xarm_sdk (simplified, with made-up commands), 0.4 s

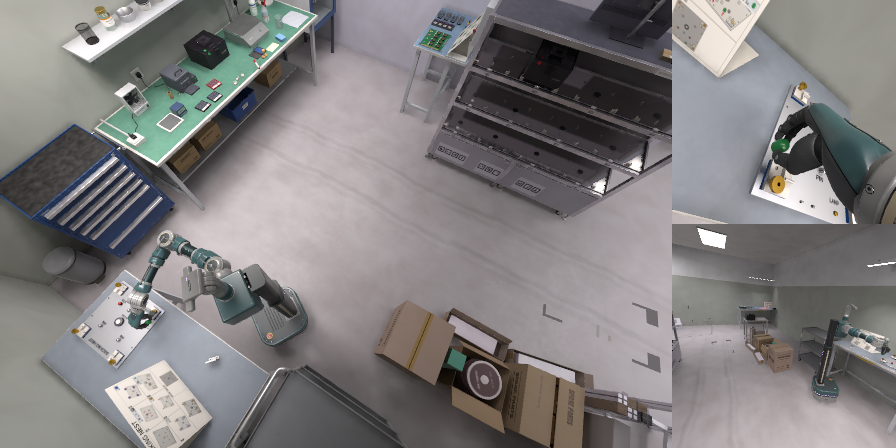R 572 -183 957, 0 0 -100, 89 46 0, 15, tips 16 31 124, 24 60 125, 6 62 125, -10 43 56, -22 42 51. Base. Camera -263 452 2585, -21 -36 -91, -87 49 1
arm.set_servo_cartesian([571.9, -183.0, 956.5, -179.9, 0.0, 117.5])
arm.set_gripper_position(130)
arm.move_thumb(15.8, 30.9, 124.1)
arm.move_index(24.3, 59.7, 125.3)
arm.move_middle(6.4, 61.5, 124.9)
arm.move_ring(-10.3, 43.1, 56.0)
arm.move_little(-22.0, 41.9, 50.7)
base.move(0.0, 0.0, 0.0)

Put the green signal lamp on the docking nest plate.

arm.set_servo_cartesian([610.5, -297.1, 956.4, -179.8, 0.0, 112.9])
arm.set_gripper_position(0)
arm.move_thumb(16.8, 44.0, 120.1)
arm.move_index(22.3, 52.8, 123.3)
arm.move_middle(6.5, 55.6, 123.0)
arm.move_ring(-10.6, 42.6, 55.8)
arm.move_little(-21.4, 41.1, 51.2)
